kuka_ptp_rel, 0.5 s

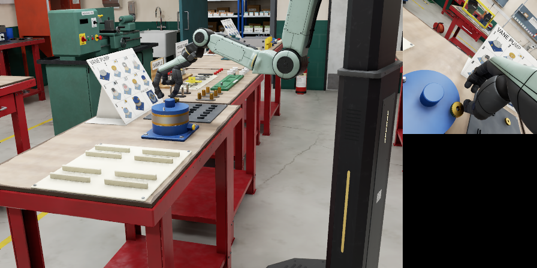R joints -6 3 105 10 -67 -14, 607 109 127, 10 4 -99, 94 33 11, 27, tips 16 40 146, 31 86 150, 9 85 150, -13 48 80. Torso joints 813. Base. Camera -507 1352 490, 58 -76 -30, -80 -60 -2

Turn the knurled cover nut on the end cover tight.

PTP_REL {A1 -1.59, A2 -2.24, A3 2.47, A4 -1.21, A5 -0.04, A6 1.64}
GRIP(46.7)
SET_thumb({thumb_x 4.2, thumb_y -11.8, thumb_z 1.4})
SET_base({forward -0.1, left 0.0, turn_left -0.05})
